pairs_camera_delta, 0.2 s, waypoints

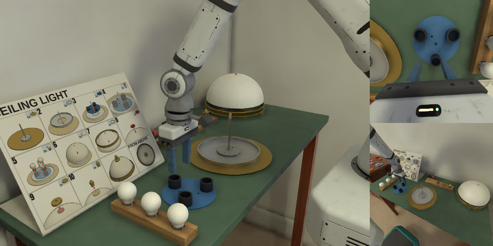R -14 108 896, 1 93 37, -58 31 -75, 52. Base. Camera 497, -1 -93 -37

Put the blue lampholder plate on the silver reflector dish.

position x=-15 y=+14 z=-3 rotation rx=-0.2 ry=+4.4 rz=+2.2 | base forward=+0 left=+0 turn_left=+0.0
